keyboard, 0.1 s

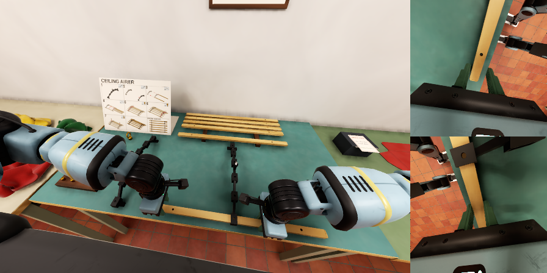R 191 538 129, -1 100 0, 14 0 99, 23. L -146 506 177, 0 100 -2, -11 -2 -99, 36. Base. Head 8 44. Camera 562, 0 69 72, 100 0 0

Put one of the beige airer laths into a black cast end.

R> x23 L> f9 e1
